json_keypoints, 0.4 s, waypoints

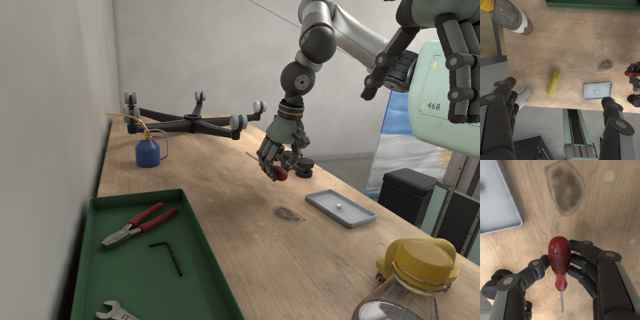R 549 -121 75, 2 -12 -99, 100 3 1, 26, tips 0 -22 144, 23 20 146, 0 21 146, -23 17 146. L 549 199 310, 0 0 -100, 0 -100 0, 126, tips 0 76 145, 23 -74 147, 0 -74 147, -23 -74 147. Camera 893 467 344, -35 -87 -35, -93 35 7
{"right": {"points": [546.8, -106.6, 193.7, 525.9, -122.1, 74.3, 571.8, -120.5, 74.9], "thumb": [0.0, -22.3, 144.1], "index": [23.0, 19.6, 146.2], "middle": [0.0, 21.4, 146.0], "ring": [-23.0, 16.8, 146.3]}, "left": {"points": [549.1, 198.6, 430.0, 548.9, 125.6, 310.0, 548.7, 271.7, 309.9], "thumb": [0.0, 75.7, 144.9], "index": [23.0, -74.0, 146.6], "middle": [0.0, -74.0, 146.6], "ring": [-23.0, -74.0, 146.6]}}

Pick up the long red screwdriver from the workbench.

{"right": {"points": [583.0, -109.3, 252.3, 582.5, -100.6, 131.6, 613.8, -101.5, 135.5], "thumb": [0.0, 7.5, 130.1], "index": [23.0, 1.9, 140.1], "middle": [0.0, 5.7, 141.0], "ring": [-23.0, 0.2, 140.1]}, "left": {"points": [548.9, 198.5, 430.1, 548.8, 125.5, 310.1, 548.7, 271.6, 310.1]}}
